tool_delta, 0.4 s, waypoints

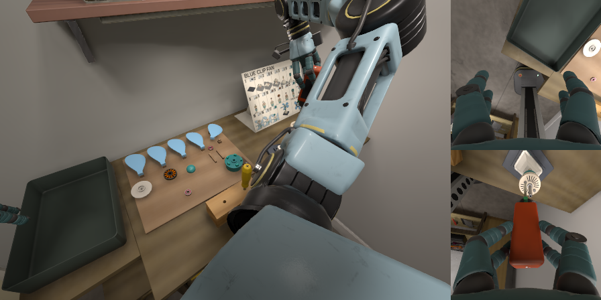R 272 243 557, 44 86 -26, 53 -1 85, 35, tips 18 -25 130, 19 26 131, -19 26 131, -19 -25 130. L -426 322 90, 0 100 0, 47 0 88, 112, tips 19 66 131, 19 -66 131, -19 -66 131, -19 66 131. Base. Head -62 45. Camera 1401, 0 71 71, 100 0 0

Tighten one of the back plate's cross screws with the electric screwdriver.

R502500503500500500485t500532485i500450466m500451466r500548468 L500500500 B500500500
